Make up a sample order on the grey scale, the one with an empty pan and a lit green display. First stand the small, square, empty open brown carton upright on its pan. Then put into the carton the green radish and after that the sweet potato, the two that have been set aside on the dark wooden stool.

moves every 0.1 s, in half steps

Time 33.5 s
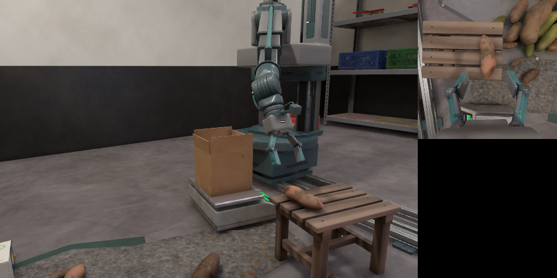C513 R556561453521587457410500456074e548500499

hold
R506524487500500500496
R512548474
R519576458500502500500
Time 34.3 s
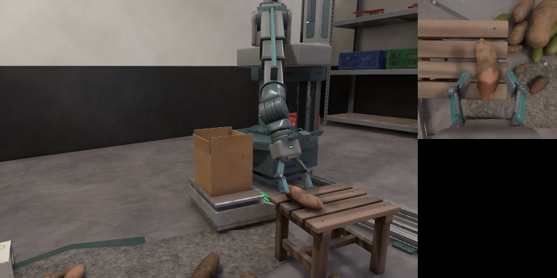C513 R560579443521587456410500456070e552515490

R511538481
R506522489
hold
hold
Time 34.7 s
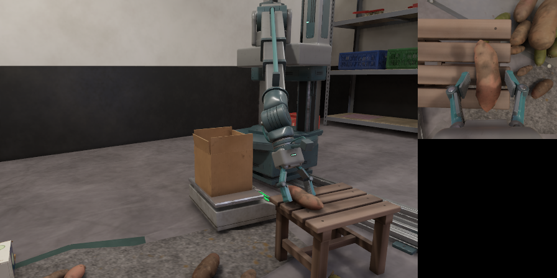C513 R561583441521587456410500456070e553520487

R500500500500500500470
hold
hold
hold
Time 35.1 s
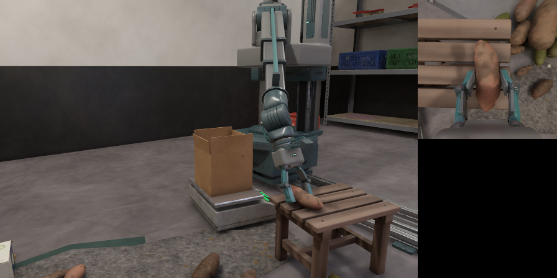C513 R561583441521587456410500456047e553520487

hold
hold
hold
R500500500500500500492
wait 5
R497474506
R492446513502502500500
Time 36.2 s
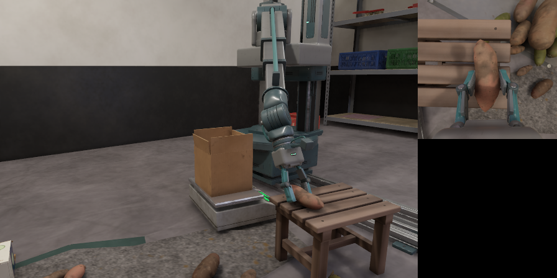C513 R561581442521587456410500456046e553520488

R477418533506508501500
R463408553510516504500
R452410571515522506500
R447414581517526507500
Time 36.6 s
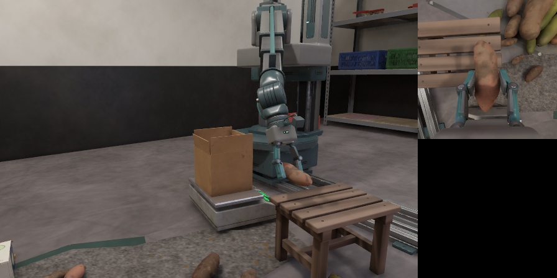C513 R555566450515590460407500465046e551506494

R442416584519528507500
R440418584519528505500
R440422586521528505500
R439426590521528505500
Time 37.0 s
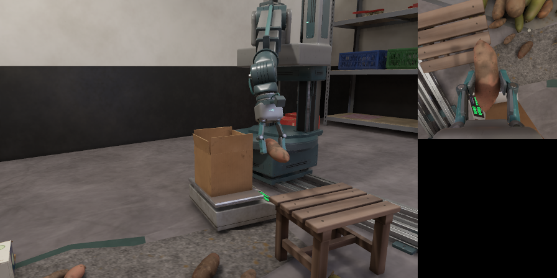C513 R547554463508594468402501478046e547491504

R437434593521530505500
R436440597520530503500
R433448601522530501500
R433454603522528501500
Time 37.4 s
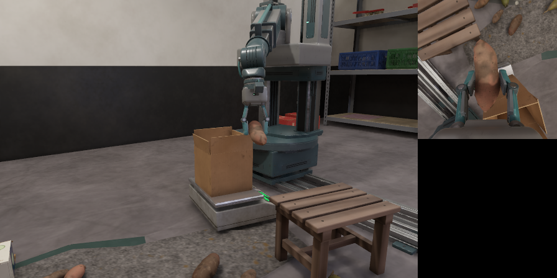C513 R535543481501598480400501497046e542480514

R431462605522528501500
R429470606520528499500
R429476606521528497500
R428482608521528497500
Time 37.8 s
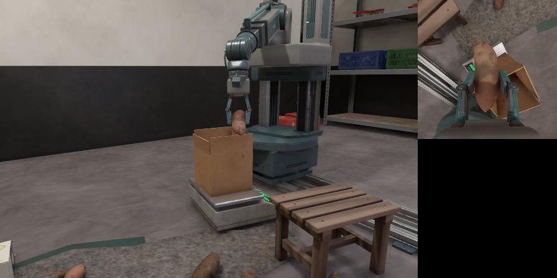C513 R524538497499600490401501512046e534474524

R428488608523528497500
R430494608521528497500
R436498597519526497500
R447500581517520497500
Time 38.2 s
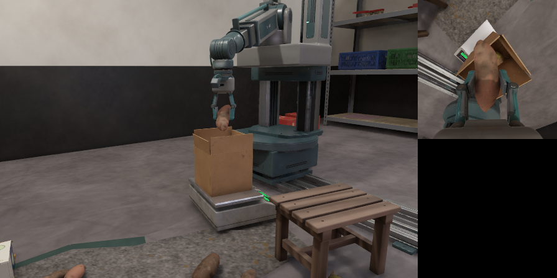C513 R512537516501600503404500529046e524472534

R466500551511514498500
hold
hold
hold
hold
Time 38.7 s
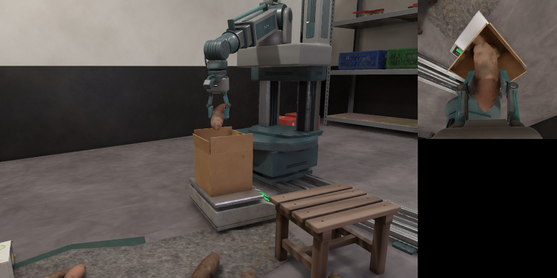C513 R508537521502600506406500534046e520472538

R500526500
R502554500
R502584500
R502600500
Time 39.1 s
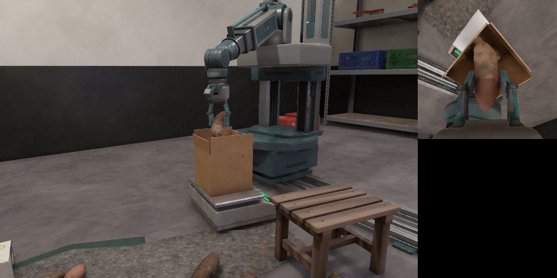C513 R509544521502600506406500533046e520478537

R500606500
R500610500
R500610500
R500610500
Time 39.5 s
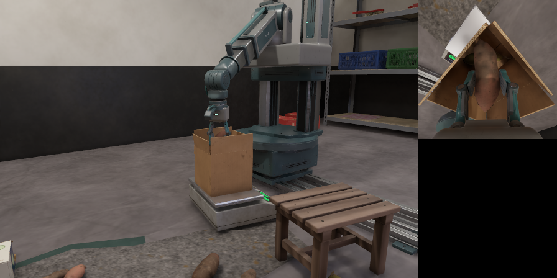C513 R509563521502600506406500533046e519494536

R500608500
R500608500
R500604500
R500596500
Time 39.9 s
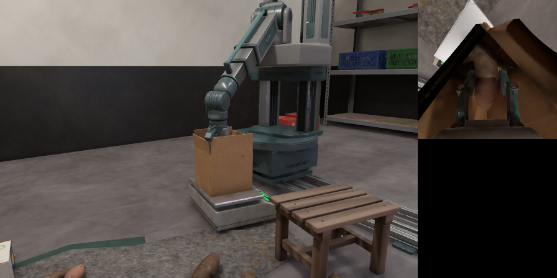C513 R509583521502600506406500533046e518510535

R500578500
R500558500
R500536500
R500522500
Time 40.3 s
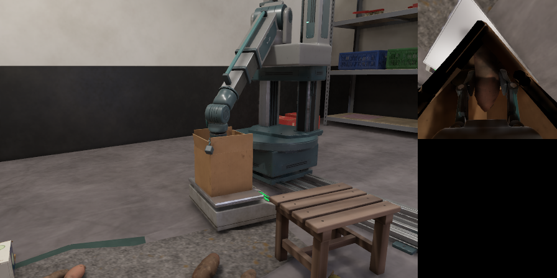C513 R509593521502600506406500533046e518520534

hold
R500504500
hold
hold
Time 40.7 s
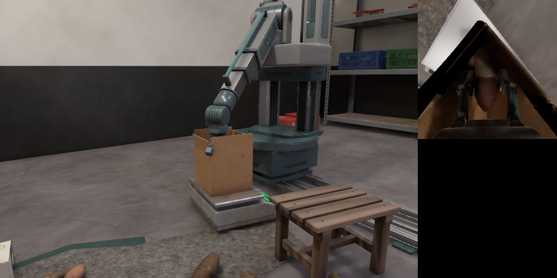C513 R509594521502600506406500533046e518521534

R500500502500500500512
hold
hold
hold
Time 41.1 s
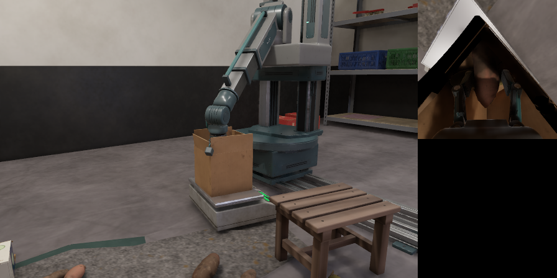C513 R509594521502600506406500533059e518521534

hold
hold
hold
R500496498
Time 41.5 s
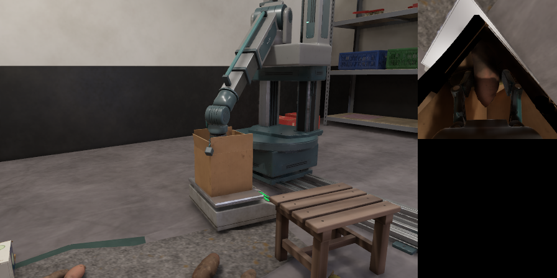C513 R509594521502600506406500533059e518521534

R500482500
R500460500
R500426500
R500394500
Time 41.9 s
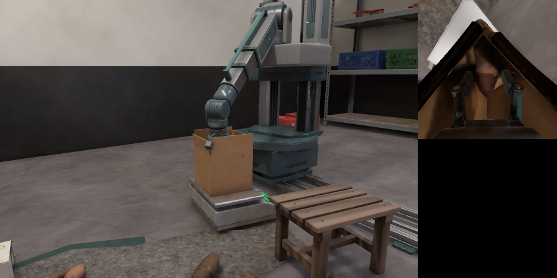C513 R509586521502600506406500533059e518516535

R500370500
R500358500
R500354500
R500354500
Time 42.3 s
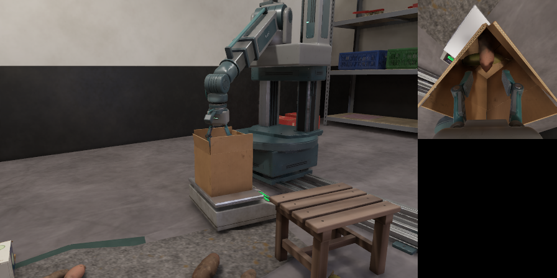C513 R509563521502600506406500533059e519497536

R500354500
R500354500
R500364500500500500537
R500382500
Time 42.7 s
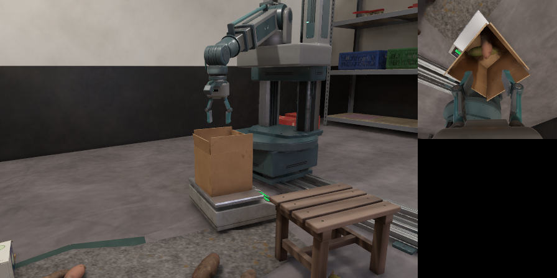C513 R509539521502600506406500533061e520476537

R500414500
R500452500
hold
hold
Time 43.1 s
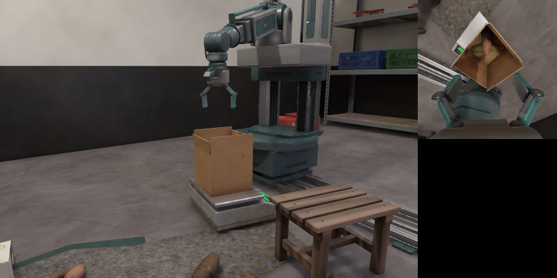C513 R509530521502600506406500533096e520467538

R500500500
hold
hold
hold
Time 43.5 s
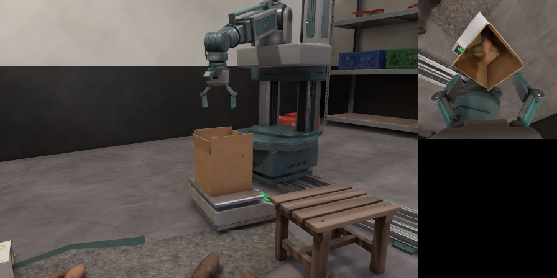C513 R509530521502600506406500533096e520467538

hold
hold
hold
hold
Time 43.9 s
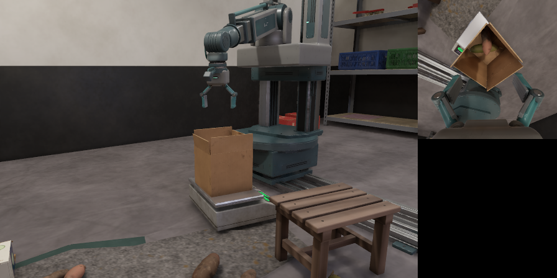C513 R509530521502600506406500533096e520467538

done
